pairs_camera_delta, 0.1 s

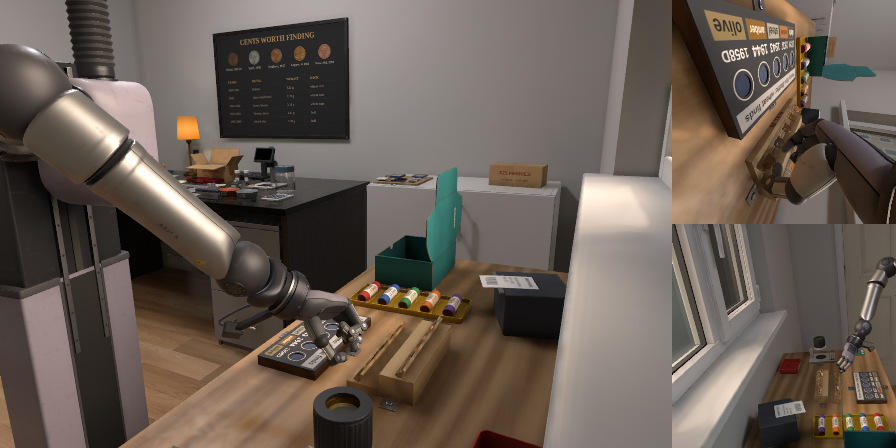R 24 184 647, 56 82 -13, 53 -23 82, 10, tips 15 24 90, 14 55 91, 5 37 63, -9 34 56. Base. Camera 1130, -2 -97 -23

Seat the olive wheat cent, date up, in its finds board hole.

position x=+12 y=+13 z=-2 rotation rx=-3.3 ry=-2.5 rz=-4.3 grip=+1 thumb thumb_x=+0 thumb_y=-1 thumb_z=+0 index index_x=+0 index_y=+1 index_z=+0 middle middle_x=+0 middle_y=+0 middle_z=+0 ring ring_x=+0 ring_y=+0 ring_z=+0 | base forward=+0 left=+0 turn_left=+0.0
